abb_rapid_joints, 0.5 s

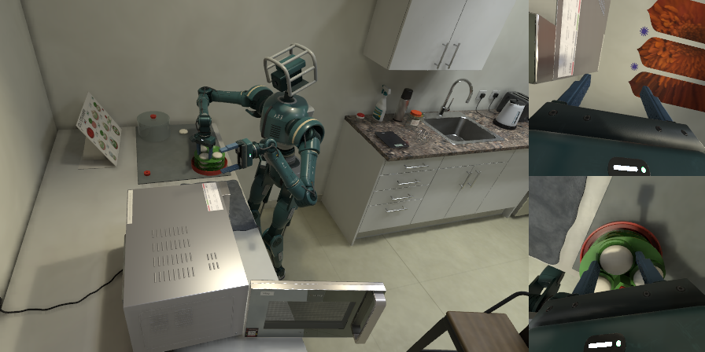R joints 81 50 -88 116 83 -88 37, 399 -189 1007, -1 0 -100, 48 -88 -1, 64. L joints 42 44 -12 125 23 -70 122, 560 291 1309, 100 -2 -9, 9 -2 100, 88. Torso joints 484. Base. Camera 1120 1242 2056, -51 -63 -59, -82 56 11
T_ROB_R: MoveAbsJ [81.2,50.3,-87.9,116.2,83.4,-88.5,37.3], vmax, fine, tool0;
T_ROB_R: g_MoveTo 64.2;
T_ROB_L: MoveAbsJ [42.0,44.1,-12.1,125.0,22.9,-70.2,122.2], vmax, fine, tool0;
T_ROB_L: g_MoveTo 87.9;
Set_torso [483.6];
Set_base [0.0,0.0,0.0];

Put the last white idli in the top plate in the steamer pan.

T_ROB_R: MoveAbsJ [84.5,58.5,-84.4,118.5,88.4,-92.4,31.2], vmax, fine, tool0;
T_ROB_R: g_MoveTo 68.3;
T_ROB_L: MoveAbsJ [41.8,44.0,-12.3,125.1,22.7,-70.2,122.3], vmax, fine, tool0;
Set_torso [484.7];
Set_base [0.1,0.2,0.0];
